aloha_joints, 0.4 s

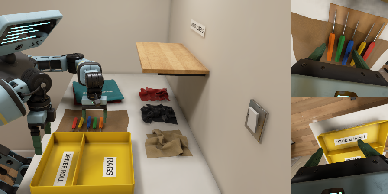R joints 162 81 -100 117 108 -111 39, 393 -420 162, 0 0 -100, 0 100 0, 110. L joints 130 0 -90 73 95 -92 -17, 534 -61 39, 0 1 -100, -100 0 0, 84. Torso joints 272. Base. Camera 627 -1196 661, 12 91 -40, 99 -10 5
[2.274, 0.001, -1.568, 1.281, 1.650, -1.607, -0.292, 0.76, 2.829, 1.415, -1.740, 2.046, 1.880, -1.933, 0.678, 1.00, 0.272, 0.000, 0.000, 0.000]

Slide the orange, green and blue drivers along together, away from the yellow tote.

[2.256, 0.002, -1.577, 1.284, 1.635, -1.593, -0.291, 0.76, 2.829, 1.416, -1.741, 2.046, 1.880, -1.933, 0.678, 1.00, 0.272, 0.000, 0.000, 0.000]
